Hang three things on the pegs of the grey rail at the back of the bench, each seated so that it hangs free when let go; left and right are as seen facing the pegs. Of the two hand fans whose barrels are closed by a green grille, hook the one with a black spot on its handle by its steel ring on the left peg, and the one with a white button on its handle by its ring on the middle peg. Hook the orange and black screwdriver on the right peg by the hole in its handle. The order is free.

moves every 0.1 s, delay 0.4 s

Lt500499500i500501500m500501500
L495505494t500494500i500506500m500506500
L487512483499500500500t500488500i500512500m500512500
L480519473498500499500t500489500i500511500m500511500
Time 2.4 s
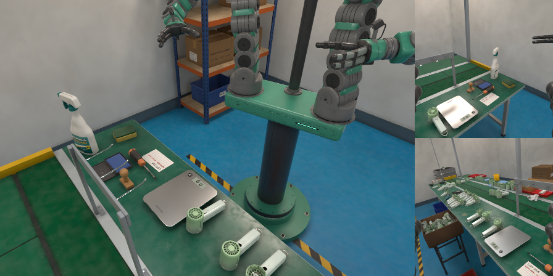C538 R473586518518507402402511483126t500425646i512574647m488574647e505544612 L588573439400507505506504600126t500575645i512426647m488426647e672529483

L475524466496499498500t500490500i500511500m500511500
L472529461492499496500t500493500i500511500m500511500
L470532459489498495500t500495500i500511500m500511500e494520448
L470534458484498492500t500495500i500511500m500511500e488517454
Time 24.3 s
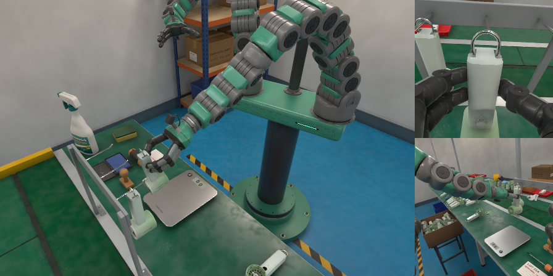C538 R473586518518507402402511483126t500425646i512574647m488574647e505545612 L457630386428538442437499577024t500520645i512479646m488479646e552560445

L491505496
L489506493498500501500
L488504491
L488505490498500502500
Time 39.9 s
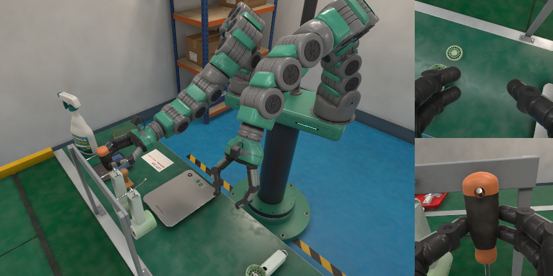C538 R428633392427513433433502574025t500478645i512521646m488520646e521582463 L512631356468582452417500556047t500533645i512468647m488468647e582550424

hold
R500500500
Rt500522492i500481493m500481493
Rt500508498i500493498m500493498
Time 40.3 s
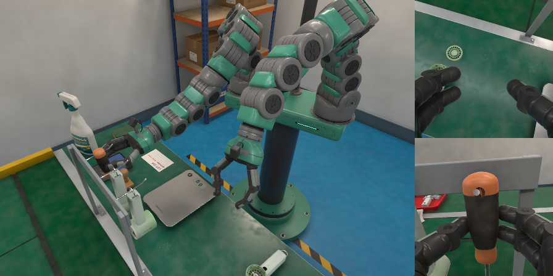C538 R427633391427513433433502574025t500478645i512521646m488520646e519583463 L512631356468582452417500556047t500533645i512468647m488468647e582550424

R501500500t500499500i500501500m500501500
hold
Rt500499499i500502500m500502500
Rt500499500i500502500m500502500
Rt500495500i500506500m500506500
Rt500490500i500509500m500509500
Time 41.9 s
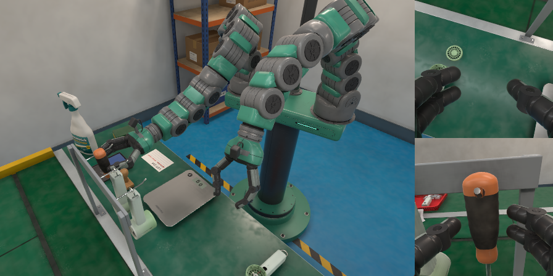C538 R427633391427513433433502574047t500467645i512532647m488532647e520583463 L512631356468582452417500556047t500533645i512468647m488468647e582550424

R521497520515500484500
R523497521518501481500
R523496521519501480500
R522496521519500480500
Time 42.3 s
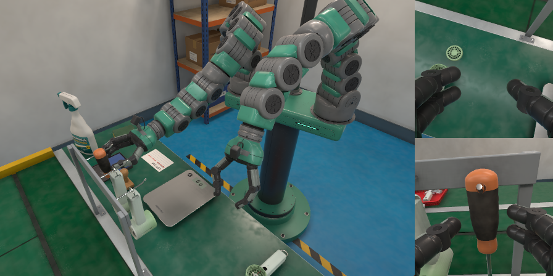C538 R431634395428522434432502574047t500467645i512532647m488532647e525576466 L512631356468582452417500556047t500533645i512468647m488468647e582550424

R523497521519500480500
R522496520518500481500
R519496518514500484500
R514498514510500489500
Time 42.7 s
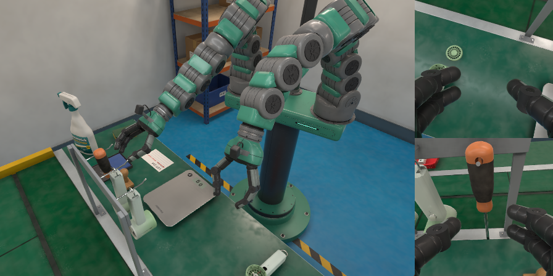C538 R440633403437551442433502574047t500467645i512532647m488532647e523557472 L512631356468582452417500556047t500533645i512468647m488468647e582550424

R507498507
R502499502
hold
hold
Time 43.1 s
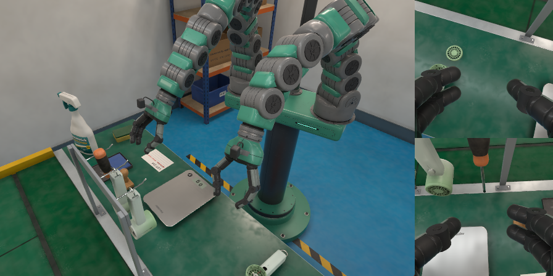C538 R450633412453577457434501575047t500467645i512532647m488532647e517542480 L512631356468582452417500556047t500533645i512468647m488468647e582550424

hold
hold
hold
hold
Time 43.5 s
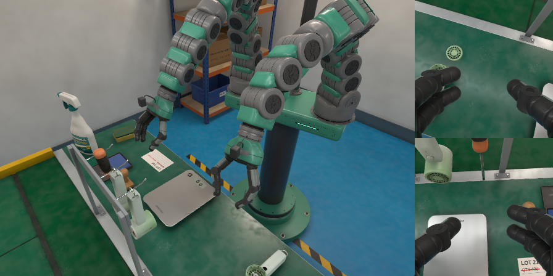C538 R452633414457581461434501575047t500467645i512532647m488532647e516541481 L512631356468582452417500556047t500533645i512468647m488468647e582550424

hold
hold
hold
hold
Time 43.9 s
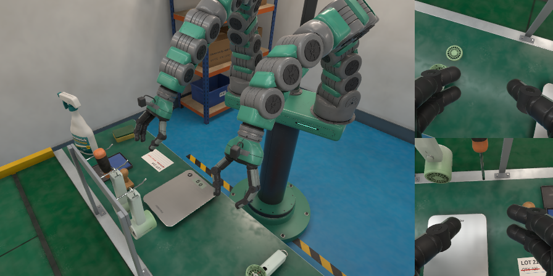C538 R452633414457581461434501575047t500467645i512532647m488532647e516541481 L512631356468582452417500556047t500533645i512468647m488468647e582550424

hold
hold
hold
hold
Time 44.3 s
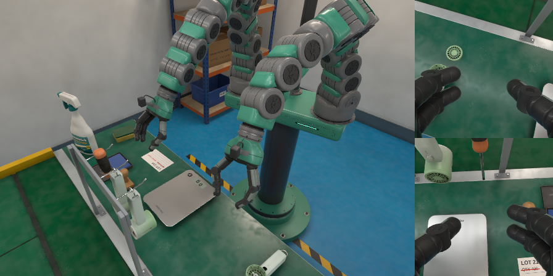C538 R452633414457581461434501575047t500467645i512532647m488532647e516541481 L512631356468582452417500556047t500533645i512468647m488468647e582550424

done
